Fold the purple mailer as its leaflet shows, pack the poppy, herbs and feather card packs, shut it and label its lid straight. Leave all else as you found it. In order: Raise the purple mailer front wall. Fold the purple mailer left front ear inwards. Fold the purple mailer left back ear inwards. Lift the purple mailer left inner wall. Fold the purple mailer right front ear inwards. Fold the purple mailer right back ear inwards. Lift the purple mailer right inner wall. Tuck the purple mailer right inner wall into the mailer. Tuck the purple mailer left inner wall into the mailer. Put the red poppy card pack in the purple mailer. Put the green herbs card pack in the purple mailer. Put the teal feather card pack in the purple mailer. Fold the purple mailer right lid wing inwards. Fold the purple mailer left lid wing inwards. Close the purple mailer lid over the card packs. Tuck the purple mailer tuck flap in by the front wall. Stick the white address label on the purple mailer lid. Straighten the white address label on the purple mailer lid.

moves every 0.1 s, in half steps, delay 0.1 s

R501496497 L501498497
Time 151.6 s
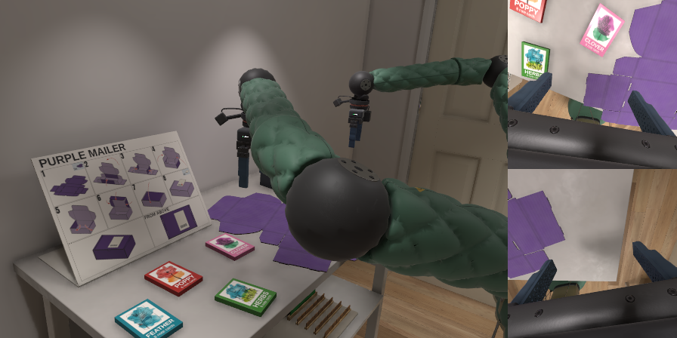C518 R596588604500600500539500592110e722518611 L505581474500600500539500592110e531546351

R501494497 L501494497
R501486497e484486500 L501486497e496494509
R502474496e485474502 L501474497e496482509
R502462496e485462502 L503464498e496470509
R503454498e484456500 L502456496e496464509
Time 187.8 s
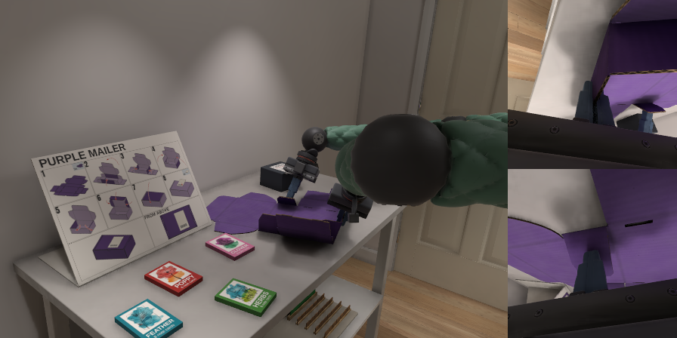C518 R534626554463586464588521458000e681569587 L569625510494586551408475530003e553534364

hold
hold
R501498502
L506498501
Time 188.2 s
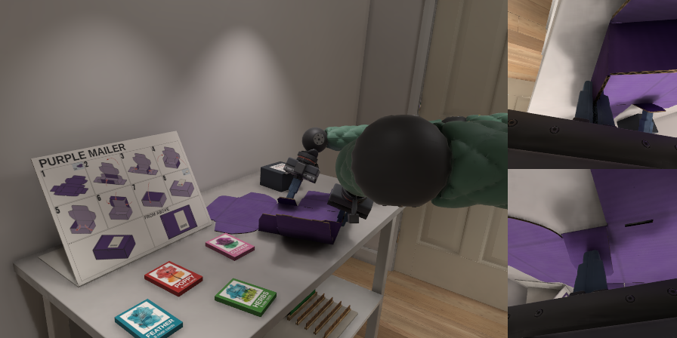C518 R534626554463586464588521458000e681569587 L569625510494586551408476530003e553534364

R503496500
hold
hold
hold
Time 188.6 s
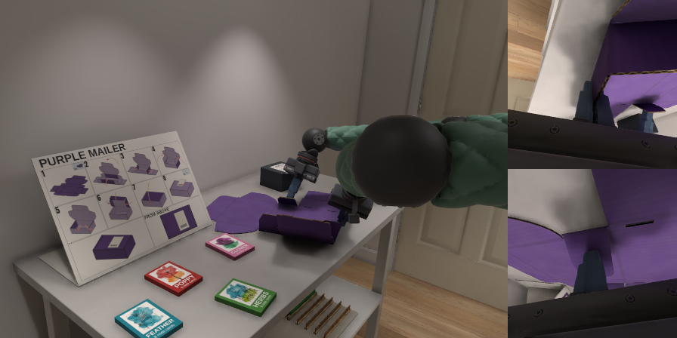C518 R534626554463586464588521458000e681569587 L569625510494586551408475530003e553534364

R522452518497492484500 L503492497503502497500
R545412538493484469500 L503488497507502496500
R562408553493484472500 L502486496510502497500
R575436560494488479500e511470514 L502488496510500497500
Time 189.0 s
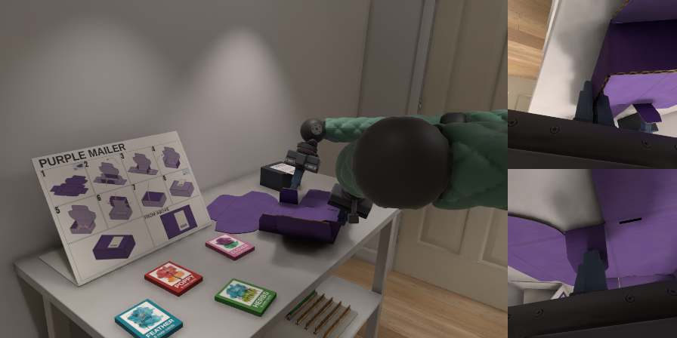C518 R540615559477589460593508464000e681562588 L569624510496584554408476530003e553535361

R589464574495492488500e541484528 L500486497510500497500
R598488578496496495500e562500534 L500486497509500498500
R603502581e576510536 L500488497509500498500
R601502582502500499500e576506533 L503488497509498498500
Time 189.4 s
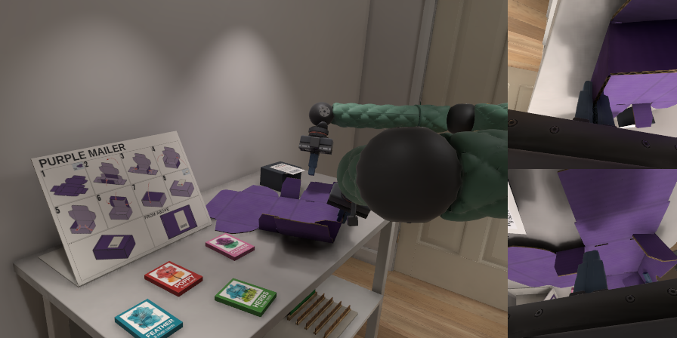C518 R559610575485589456595500468000e697559598 L569621509497580560407476528003e553536357

R603506584506500498500e574502530 L501490494510500497500
R594516573507500496500e563500523 L501488494509500495500
R550554523 L501490494506500498500
R508584472
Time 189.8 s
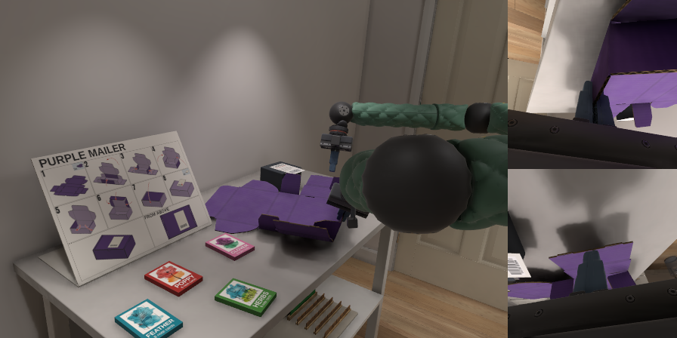C518 R579615591486590460595501468000e714559604 L569619508499576565407476527003e554538353

R482546440 L499500498500500500500
R480476441497500500500 L500502500497500500500
R483428444 L504500499
R486418445498500501500e468478493 L507498499498500501500
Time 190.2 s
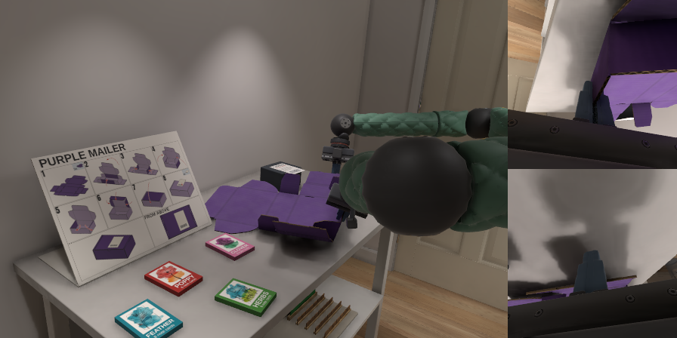C518 R576616579487590458595499468000e711561602 L568620509499577564407476527003e554538354

R482420437498500501500e464478491 L504498499
R478432430498500501500e456484487 L503502500496500501500
R477468428e456496484 L501508502491500502500
R478496432e455504483 L501510504490500503500
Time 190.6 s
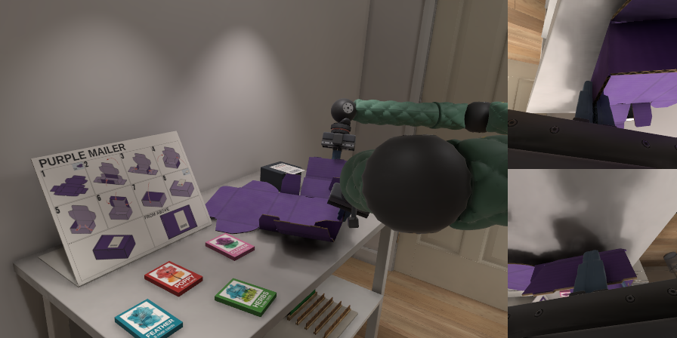C518 R571603565486590458595500468000e705556601 L569621509498579561407476527003e553537356

R479520434502500499500 L504512505488500505500
R482528440 L505510503488502505500
R483538441 L505510503487502503500
R487540449 L504510502490500503500
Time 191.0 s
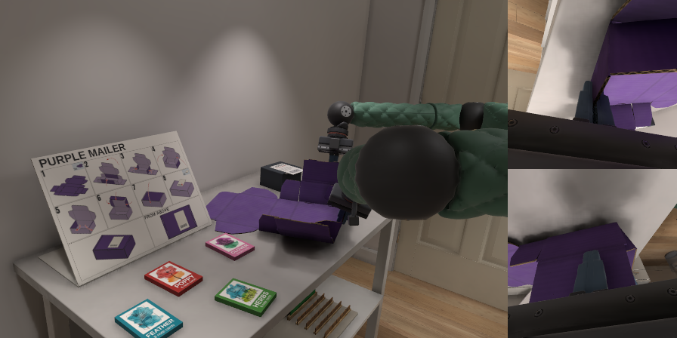C518 R567608554487590459595500468000e699559598 L569624510495583555408475529003e553535362

R492528468 L504504502494500502500
hold
hold
hold
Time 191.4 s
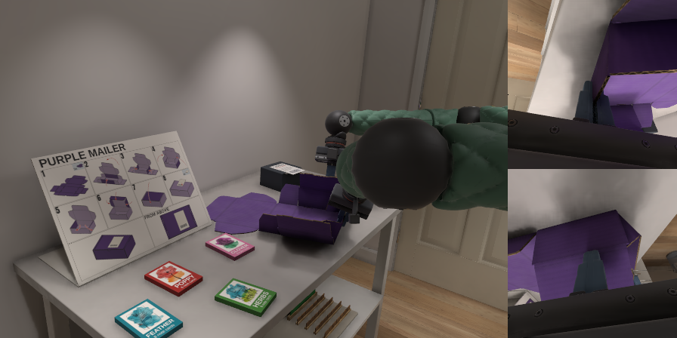C518 R565613549486590459595500468000e697561597 L569625510493585552408475529003e553535364

hold
L503496500
hold
hold
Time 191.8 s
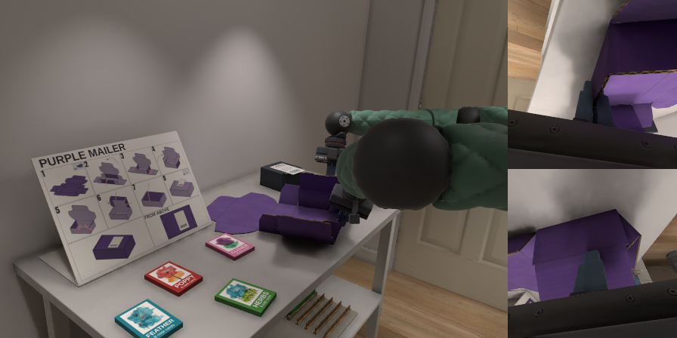C518 R565613549486590458595500468000e697562597 L569625510494585552408475529003e553535364

hold
hold
hold
R497500503
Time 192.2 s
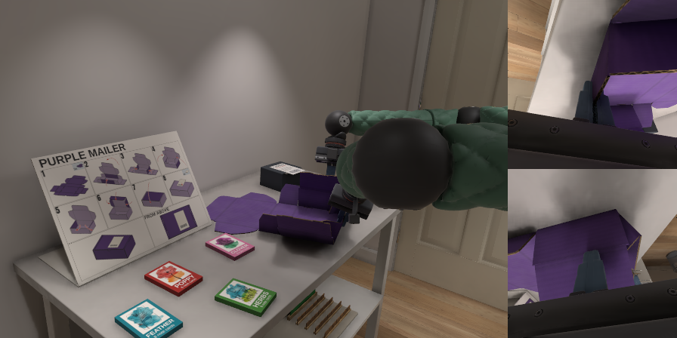C518 R565613549486590458595500468000e697562597 L569625510494585552408475529003e553535364

R474494534504494499500
R445488566510486500530e431484469 L504498499500502500500
R432486571514466501500e405480454 L504500499501502504500
R432490559518444503500e391480439 L505500496503502510500
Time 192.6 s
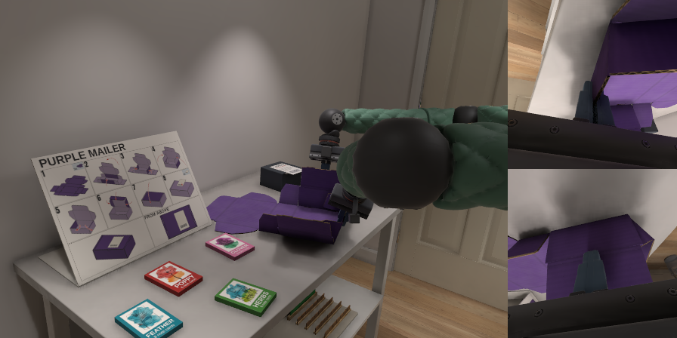C518 R557612558490592461597501476000e687558593 L569625510493585552408475530003e553535364

R436492545519428505500e382476429 L506498495504502515500
R440492537519420505540e379476418 L507498496506500516500e499508511
R445494527514414504540e378482408 L509500498506500516500e499510511
R457500514507412499500e383482402 L509498498504502515500e500514510
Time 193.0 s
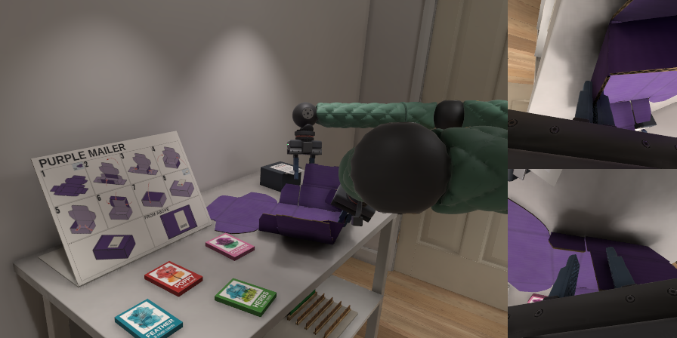C518 R543611567505596472596503529062e666553579 L570625510484582555411464529003e553536364

R470504504503412495500
R476504496499412493500
R481504492497412490500
R486504493497418490500 L503498500
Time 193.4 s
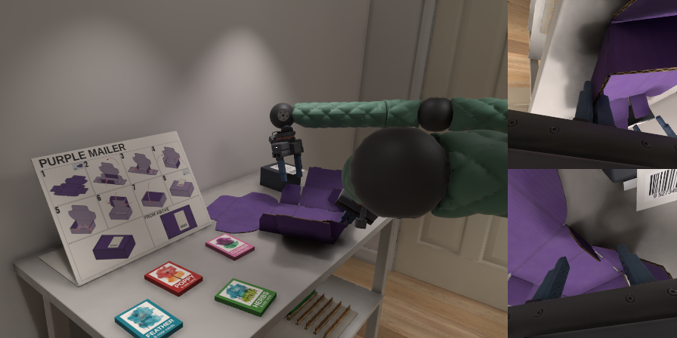C518 R535614567527595483553500585070e648550561 L570625509481581556413460529003e553537363

R495500494498446494500
hold
hold
hold
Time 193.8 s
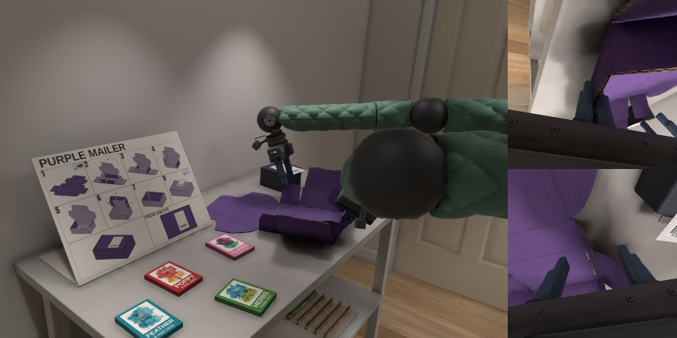C518 R534614567533594489532500595070e643550555 L570625509481581556413460529003e553537364

R510520497
R516540494e487526475
R521550494
R518542493501500502460
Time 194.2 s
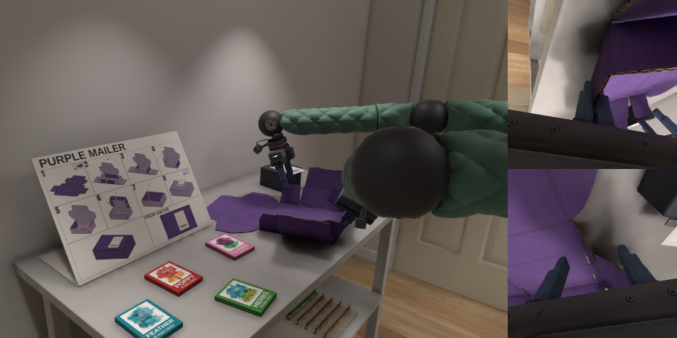C518 R536620566533594489532500595070e645553557 L570625509481581556413460529003e553537363

R513528487501500502460
R503506482500500500460
R497496477498500501460
R497496477498500501468 L502498499498500501527
